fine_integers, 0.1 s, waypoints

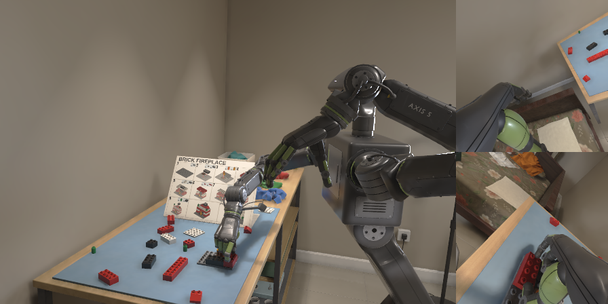R 414 -36 833, 1 0 -100, 23 97 0, 30, tips 16 16 107, 16 78 107, 6 45 64, -10 42 58, -22 41 52. L 274 403 1228, 0 0 -100, -100 0 0, 96, tips 15 12 123, 21 -106 124, 4 -106 125, -13 -107 122, -28 -104 102. Base. Camera 398 1116 1410, 3 -98 -18, -100 -4 3
41398,-3568,83261,3596,31073,0,3038,1595,1628,10692,1629,7842,10708,649,4490,6425,-975,4157,5802,-2167,4129,5209,27443,40322,122826,22211,-22206,30,9600,1502,1199,12308,2111,-10566,12423,399,-10620,12530,-1256,-10690,12154,-2815,-10437,10222,0,0,0

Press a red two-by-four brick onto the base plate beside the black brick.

40969,-4134,81119,3558,31212,-229,1486,1605,1992,10671,1637,7508,10841,651,4498,6426,-982,4171,5793,-2105,4050,5259,27456,40331,122815,22212,-22209,12,9600,1501,1197,12309,2112,-10565,12424,399,-10619,12530,-1257,-10691,12154,-2816,-10436,10223,-7,32,0
